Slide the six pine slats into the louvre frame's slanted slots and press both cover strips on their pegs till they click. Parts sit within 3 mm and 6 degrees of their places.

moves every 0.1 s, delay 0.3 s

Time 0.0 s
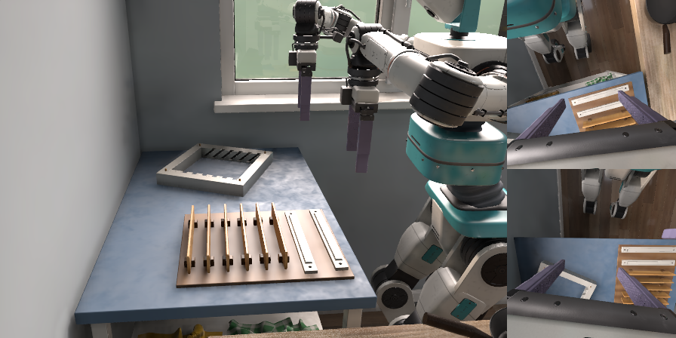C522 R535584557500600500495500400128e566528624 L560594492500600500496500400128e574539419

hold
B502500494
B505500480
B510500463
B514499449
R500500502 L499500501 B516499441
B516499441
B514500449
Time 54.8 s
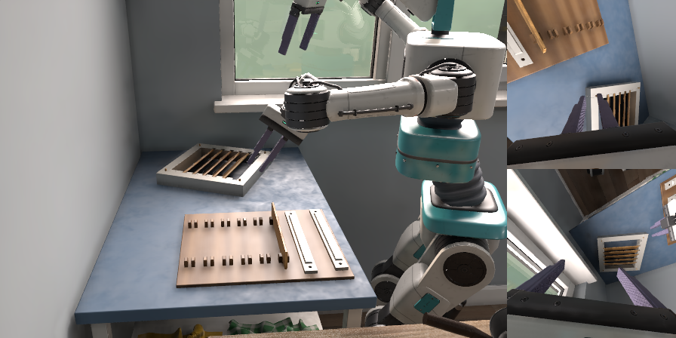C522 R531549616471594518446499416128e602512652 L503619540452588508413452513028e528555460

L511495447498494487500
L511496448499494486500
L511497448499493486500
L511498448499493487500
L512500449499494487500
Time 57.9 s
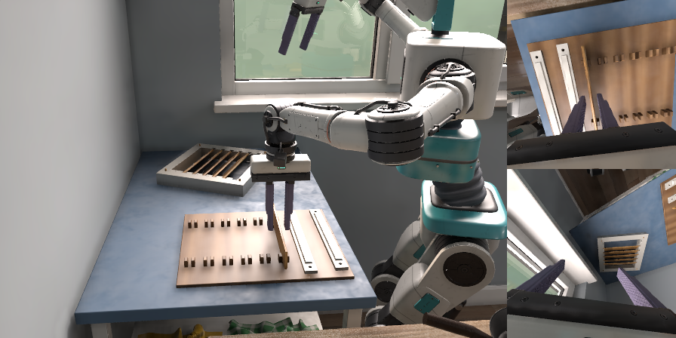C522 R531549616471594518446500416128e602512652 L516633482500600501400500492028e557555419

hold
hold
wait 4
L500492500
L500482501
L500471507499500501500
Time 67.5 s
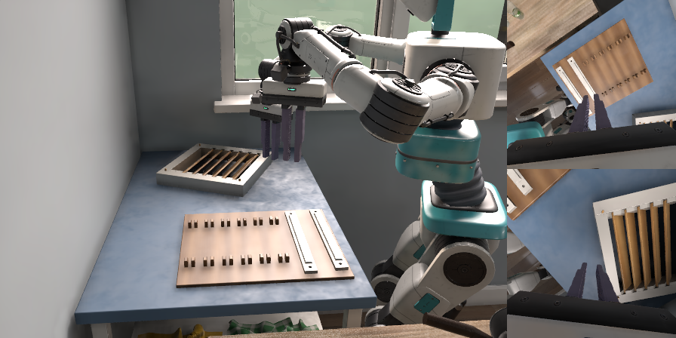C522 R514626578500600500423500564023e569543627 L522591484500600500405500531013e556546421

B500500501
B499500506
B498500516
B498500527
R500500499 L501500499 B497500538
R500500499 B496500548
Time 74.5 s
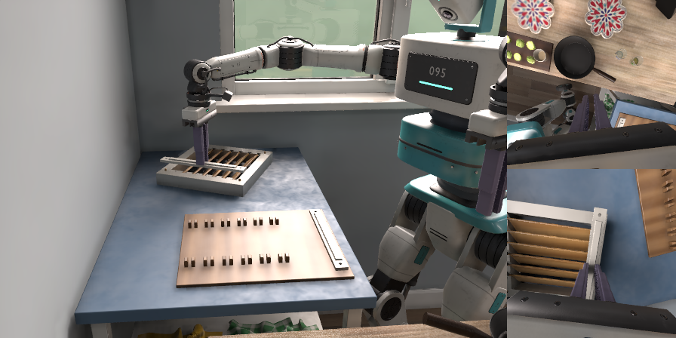C522 R462625563501600500468500405015e527550598 L602591422500600500411500454013e670546401

R501503500
R501503500
hold
hold
hold
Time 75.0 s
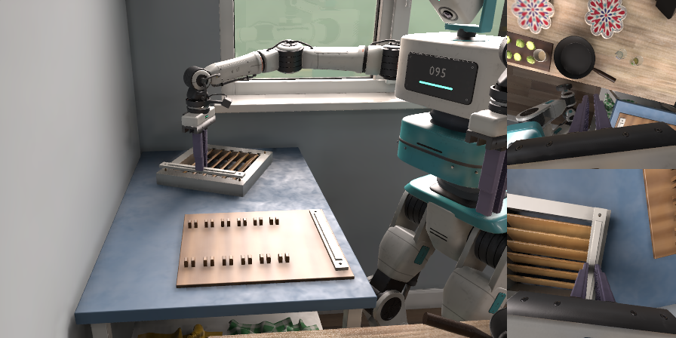C522 R462628563500600500468500405015e527551598 L602591422500600500411500454013e670546401

R500501499
R499503499
R499505499
R500506500
R500508500
R500510500
R500512500
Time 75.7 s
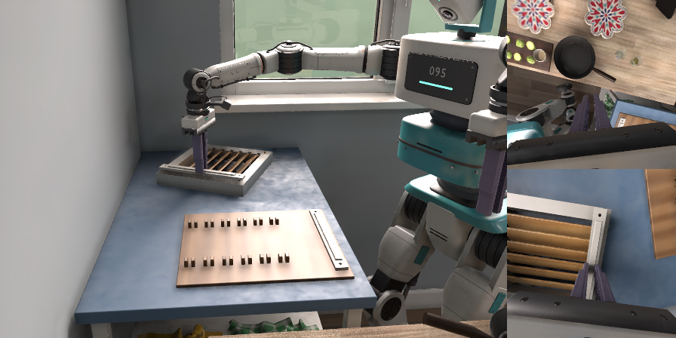C522 R461630563500600500468500405015e527552598 L602591422500600500411500454013e670546401

R500516500
R500517500500500500500
hold
hold
R500510500
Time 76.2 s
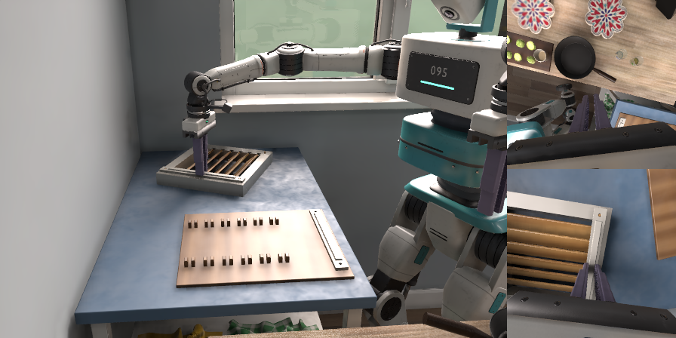C522 R462632563500600500468500405015e527553597 L602591422499600500411499454013e670546401

R500504500
R500501500
R500498500
hold
hold
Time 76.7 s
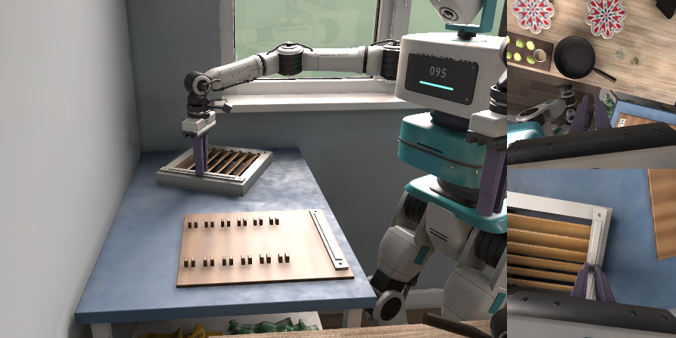C522 R462632563500600500468500405015e527553598 L602591422500600500411500454013e670546401

hold
R500498492
R501498486
R502498482
R502498486
R501497492
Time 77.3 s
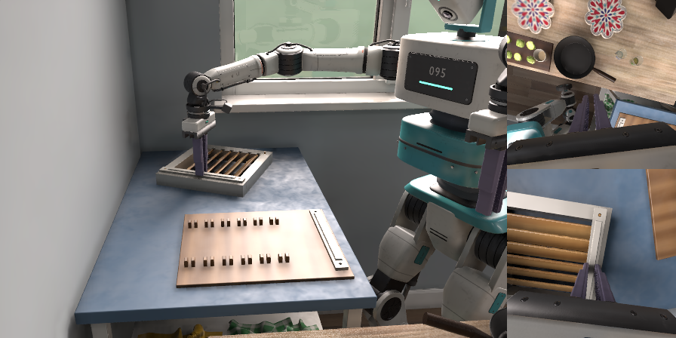C522 R462632560500600500468500405015e527553596 L601591422500600500411500454013e670546401

hold
hold
R500498500500500500510
R500498500500500500508
hold
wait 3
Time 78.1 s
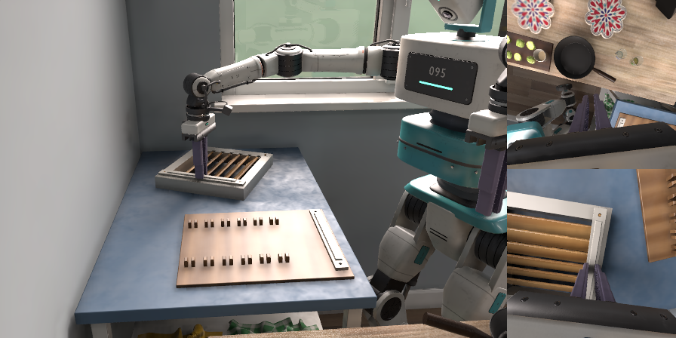C522 R462632557500600500469500405015e527553594 L602591422500600500411500454013e670546401

R500500501
R500494500
R502485498500501500500e501489502
R510476492500504500500
R519473485500508500500
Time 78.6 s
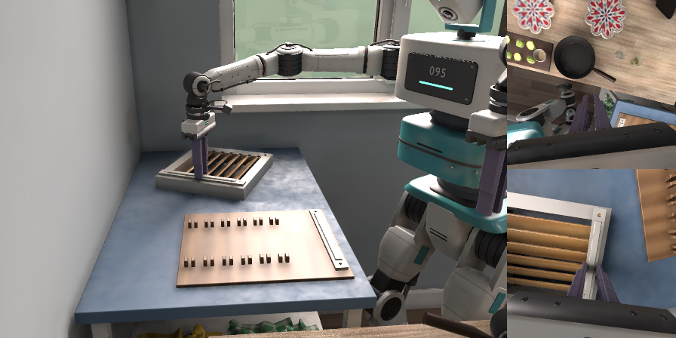C522 R462631557500600500468500405023e526552594 L602591422500600500411500454013e670546401

R529483476500512500500
R535494469500514500500
R539500466500515499500
R540501466500516499500
R539501466500516500500e500493494
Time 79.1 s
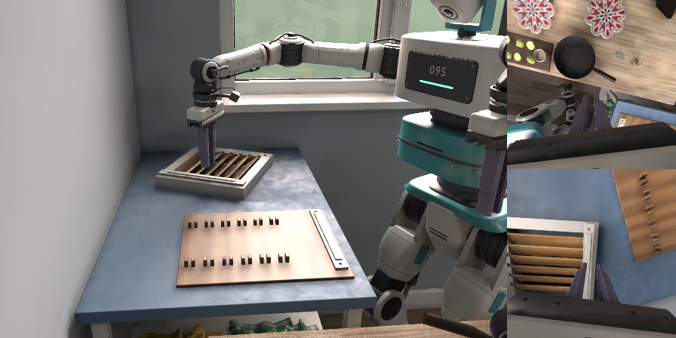C522 R472620548499600500455500410023e528545599 L602591422500600500411500454013e671545401

R539501466499516500500e499493490
R539501466499516499500e499495488
R539501467499516499500
R539501466500516499500
R539501466500516499500
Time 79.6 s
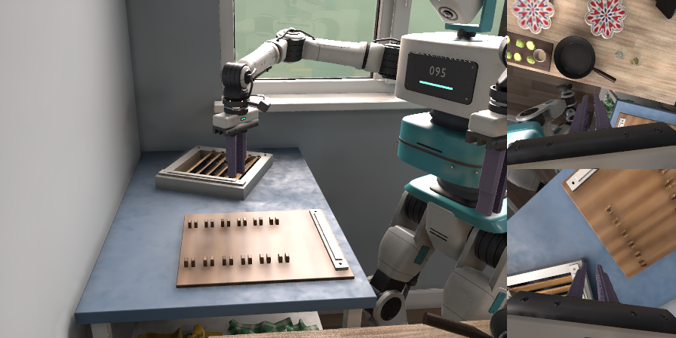C522 R493621529499600500431499427023e527542595 L602591422500600500411500454013e670546401

R539501466500516499500
R539501466499516500500
R540502466499516500500
R539501467500515500500e503495468
R539501467500515499500e505494466
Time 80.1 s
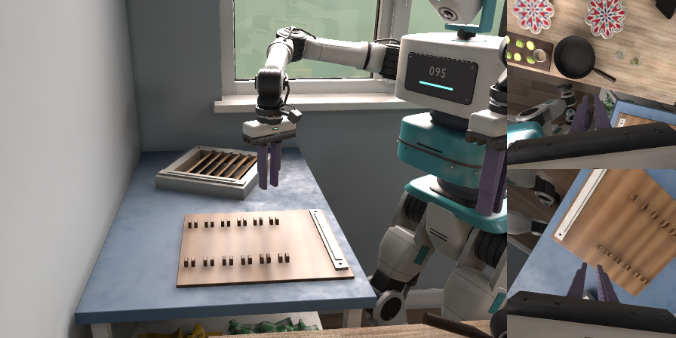C522 R515621511500600501413500451023e527540582 L602591422500600500411500454013e670546401

R538501466499516500500
R536504468499515500500
R533506472500513500500
R523512481500509499500
R512517490499505499500
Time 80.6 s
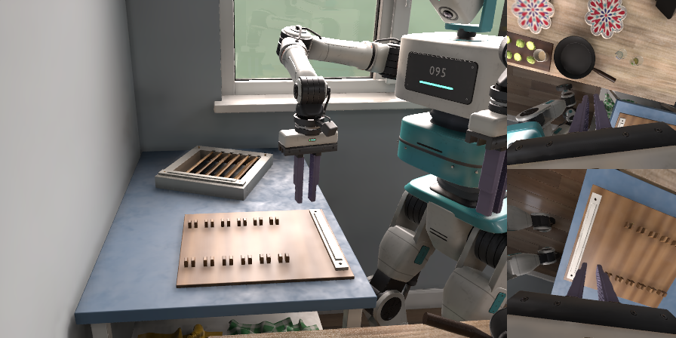C522 R536622492499600500402499478023e530539564 L602591422500600500411500454013e670546401

R504517496
R501513499
R500507500500500500500
R499503500
R499502500
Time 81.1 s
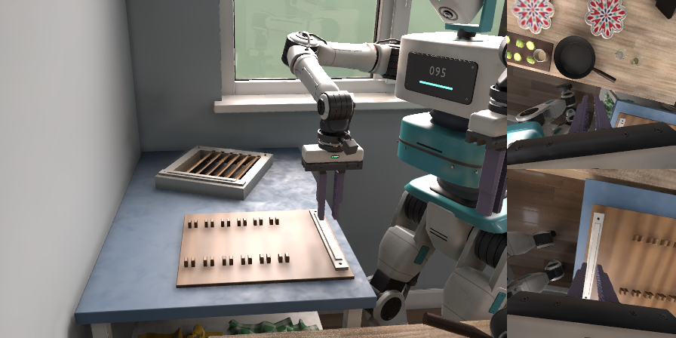C522 R545629485500600500401500490023e531543556 L602591422500600500411500454013e670546401

hold
R500500500
hold
R500500500
R500504500
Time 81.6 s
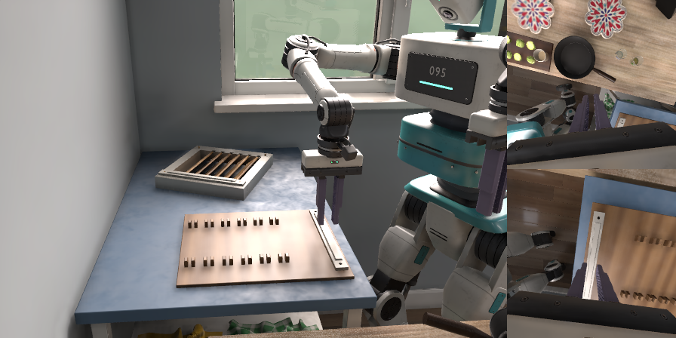C522 R545631485500600500400500490023e531543556 L602591422500600500411500454013e670546401

R500509500
R500515500
R500518500
R500516499
R500511499
R500506500
